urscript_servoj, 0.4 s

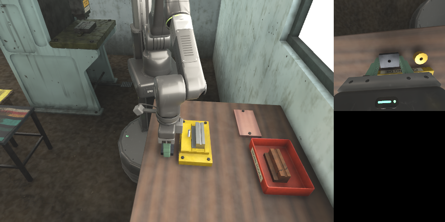R joints 5 48 79 0 53 -73, 594 -116 15, 0 0 -100, -92 38 0, 55. Torso joints 437. Camera 1046 -267 568, -73 24 -65, 31 95 0
servoj([0.0956, 0.8297, 1.3834, 0.0020, 0.9311, -1.2765])
rq_move(128)
set_torso([0.437])

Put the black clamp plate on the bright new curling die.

servoj([0.0959, 0.7909, 1.3678, 0.0021, 0.9865, -1.2764])
rq_move(152)
